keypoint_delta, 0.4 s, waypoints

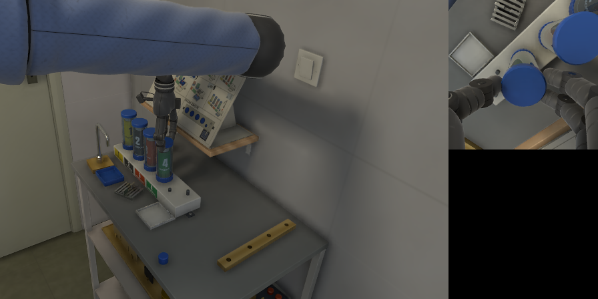R -142 616 1075, 0 100 1, 12 -1 99, 48, tips 0 -37 176, 15 34 178, -15 34 178. Base. Camera 814, 4 51 86, 100 -8 0

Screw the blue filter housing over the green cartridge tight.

R501496500474500522522500478t500501500i500499500m500499500 B500500500
